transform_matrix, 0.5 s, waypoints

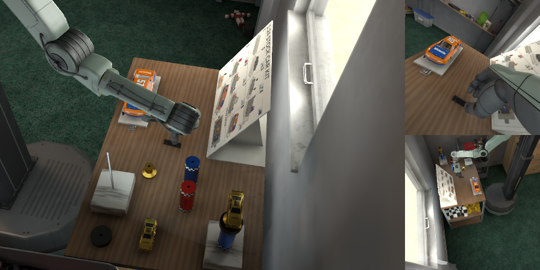R 618 -27 831, -9 1 -100, 6 100 0, 23, tips 20 35 149, 31 78 150, 8 77 150, -13 49 80. Camera 760 -844 1850, -5 63 -77, 98 18 9
matrix: -0.994 0.057 -0.090 0.618 0.057 0.998 0.008 -0.027 0.090 0.003 -0.996 0.831; gripper: 0.023; thumb: 0.020 0.035 0.149; index: 0.031 0.078 0.150; middle: 0.008 0.077 0.150; ring: -0.013 0.049 0.080

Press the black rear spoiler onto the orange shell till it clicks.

matrix: -0.995 0.057 -0.082 0.605 0.057 0.998 0.001 -0.027 0.082 -0.003 -0.997 0.802; gripper: 0.014; thumb: 0.020 0.040 0.148; index: 0.031 0.075 0.149; middle: 0.008 0.075 0.150; ring: -0.013 0.048 0.079
